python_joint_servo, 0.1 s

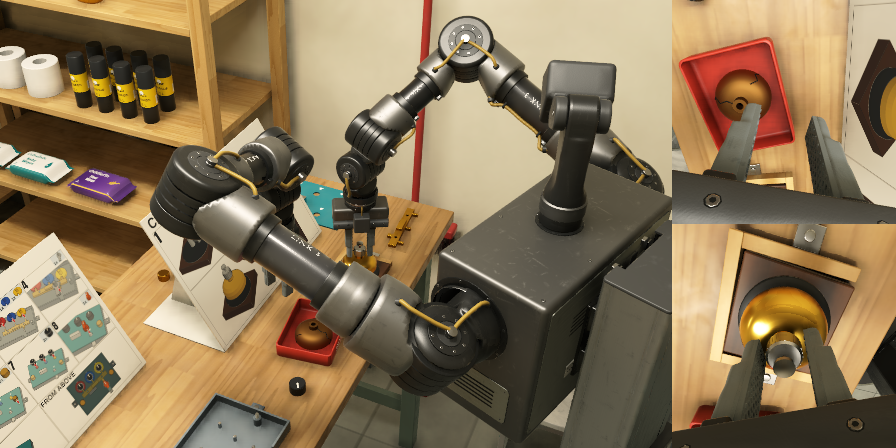R joints 118 2 -129 101 -49 21 -132, 504 -62 924, 0 0 -100, -66 -76 0, 31. L joints 120 24 -115 113 -68 20 -90, 483 177 991, 0 0 -100, 100 4 0, 36. Torso joints 692. Base. Camera -363 864 1929, 57 -57 -59, -71 -71 -1
right.servo_j([2.059, 0.030, -2.247, 1.762, -0.848, 0.361, -2.300])
right.gripper.move(0.031)
left.servo_j([2.091, 0.419, -2.009, 1.979, -1.187, 0.347, -1.579])
left.gripper.move(0.036)
torso.move(0.692)
base.move(0.000, 0.000, 0.000)

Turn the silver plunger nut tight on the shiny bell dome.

right.servo_j([2.060, 0.027, -2.249, 1.761, -0.845, 0.362, -2.323])
